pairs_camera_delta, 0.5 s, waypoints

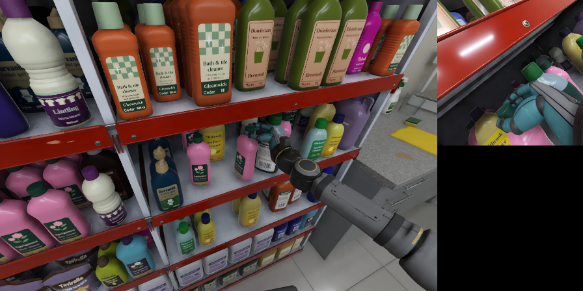R 100 -50 597, -87 -29 39, 49 -55 68, 23, tips 13 20 105, 20 55 105, 5 55 105. Base. Head -9 37. Camera 1573, 0 -80 -60

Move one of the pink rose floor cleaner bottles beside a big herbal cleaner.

position x=+17 y=+8 z=+1 rotation rx=+0.1 ry=-3.5 rz=-2.6 grip=-15 thumb thumb_x=+3 thumb_y=+19 thumb_z=-5 index index_x=-1 index_y=-10 index_z=-3 middle middle_x=+1 middle_y=-8 middle_z=-3 | base forward=+0 left=+0 turn_left=+0.0 | head pan=+0.0 tilt=-0.1
